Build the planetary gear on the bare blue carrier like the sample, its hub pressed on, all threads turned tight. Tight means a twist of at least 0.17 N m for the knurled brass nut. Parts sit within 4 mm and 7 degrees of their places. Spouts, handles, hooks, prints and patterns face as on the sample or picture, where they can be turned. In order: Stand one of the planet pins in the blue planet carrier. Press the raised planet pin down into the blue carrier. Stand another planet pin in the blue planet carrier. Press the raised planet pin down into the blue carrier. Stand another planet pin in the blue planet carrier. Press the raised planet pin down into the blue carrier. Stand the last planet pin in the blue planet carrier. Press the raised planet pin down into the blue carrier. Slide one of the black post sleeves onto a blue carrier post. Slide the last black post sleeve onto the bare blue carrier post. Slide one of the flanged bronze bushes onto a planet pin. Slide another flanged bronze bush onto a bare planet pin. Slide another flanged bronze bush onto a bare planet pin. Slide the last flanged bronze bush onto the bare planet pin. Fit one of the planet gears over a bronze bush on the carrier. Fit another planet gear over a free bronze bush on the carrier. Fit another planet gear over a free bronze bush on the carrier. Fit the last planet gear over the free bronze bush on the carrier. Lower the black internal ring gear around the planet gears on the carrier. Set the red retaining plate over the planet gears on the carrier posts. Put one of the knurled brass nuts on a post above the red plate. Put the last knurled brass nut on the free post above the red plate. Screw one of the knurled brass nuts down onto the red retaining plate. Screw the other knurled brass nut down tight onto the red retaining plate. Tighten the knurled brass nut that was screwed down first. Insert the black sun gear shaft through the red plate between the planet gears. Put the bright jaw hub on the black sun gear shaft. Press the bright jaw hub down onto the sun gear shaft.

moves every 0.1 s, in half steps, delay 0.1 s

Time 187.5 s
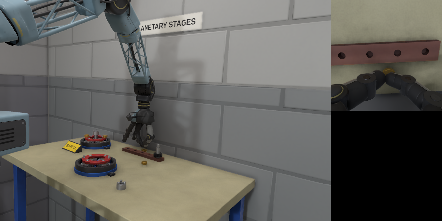C507 R475575540501600504427498568000t500487673i530606671m500507674r470606671e449430452

R473476444500490500500t500499503m500505505
R488492478t500501502m500502503
Rt500504501m500497501
R501500501500500500500t500499500m500501500
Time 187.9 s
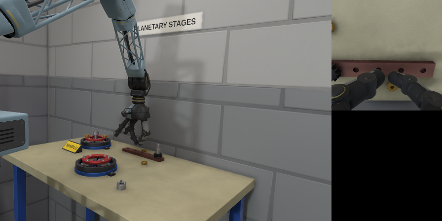C507 R471573533501600504424498565001t500486676i530623658m500511678r470624658e448424448

R501492501t500495500i500501499m500506500
R504484507500502500500t500491500m500510500
R512488527497504500500t500489500m500511500
R521496549496508501500t500488500m500512500
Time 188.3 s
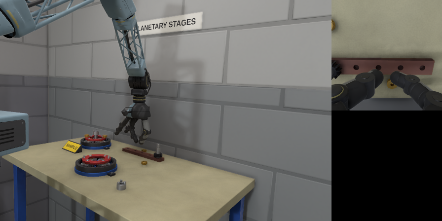C507 R472570535502600504425499566017t500479676i530624657m500519678r470624657e448424448

R523520558496510501500t500491500
R525544553496510501500
R517556536
R510554520500504500500
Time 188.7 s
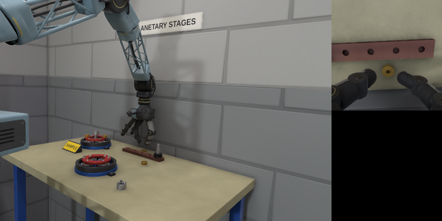C507 R477578545500600500429500570033t500471676i530624657m500527678r470624657e450437457

R504538507
R500524503
R499512501
hold
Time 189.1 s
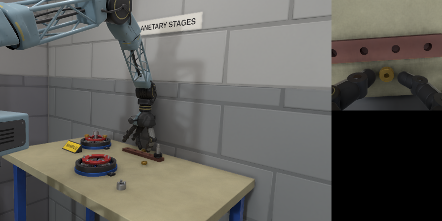C507 R477584546500600500430500571034t500470676i530624657m500527678r470624657e450442459

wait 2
R500500500
hold
R500502500
R500504500
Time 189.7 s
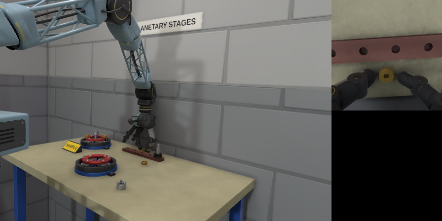C507 R477584546501600501430500571034t500470676i530624657m500527678r470624657e450442459

R500506500
R500504500
R500504500
R500500500t500499500
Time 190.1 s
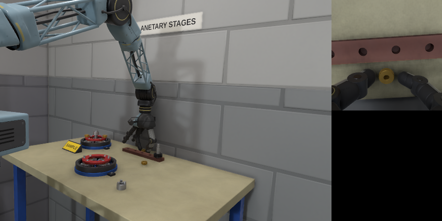C507 R477585546501600501430500571034t500470676i530624657m500527678r470624657e450442460

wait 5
Rt500503500m500498500
Rt500505500m500495500
Rt500505500
Rt500505500m500495500
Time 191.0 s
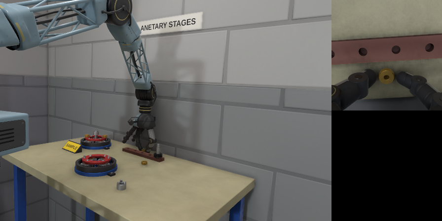C507 R477585546501600501430500571027t500474676i530624657m500524678r470624657e450442460

Rt500505500m500495500
Rt500505500m500495500
Rt500501500m500499500
Rt500504499i500498502m500494498r500498501
Rt500507497i500493506m500488495r500494505
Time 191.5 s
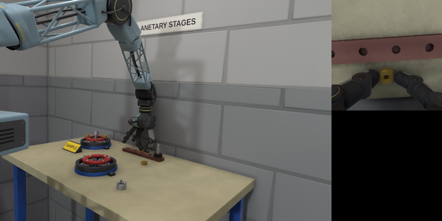C507 R477585546501600501430500571021t500477676i530624657m500521679r470624657e450442460

Rt500510496i500493506m500485494r500493506
Ri500492506r500492506
Ri500492506m500486495r500492506
Ri500492506r500492506
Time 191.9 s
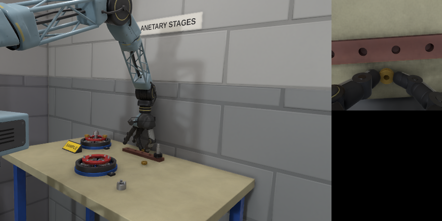C507 R477585546501600501430500571018t500478676i530616664m500519677r470616664e450442460

Ri500492505r500492505
Ri500492505r500492505
R499498499i500492505r500492505
R499492499i500492505r500492505
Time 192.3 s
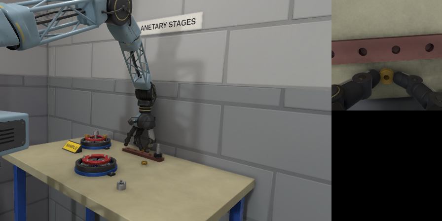C507 R477585546501600501430500571018t500478676i530606670m500519677r470606670e450442460

R500490500t500510497i500493504r500492504
R500492500
Rt500502500i500499500m500498500r500498501
Ri500503498m500501502r500504498
